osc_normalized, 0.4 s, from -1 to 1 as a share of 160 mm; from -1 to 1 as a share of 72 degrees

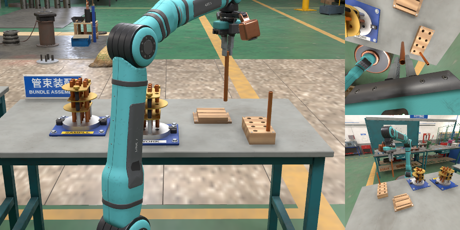R 388 -508 347, 0 0 -100, 19 -98 0, 15. Base. Camera -1176 277 680, 89 -32 -32, -34 -94 0

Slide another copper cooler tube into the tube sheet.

[0.203, 0.521, 0.118, 0.000, 0.000, 0.000, 1.00, 0.000, 0.000, 0.000]
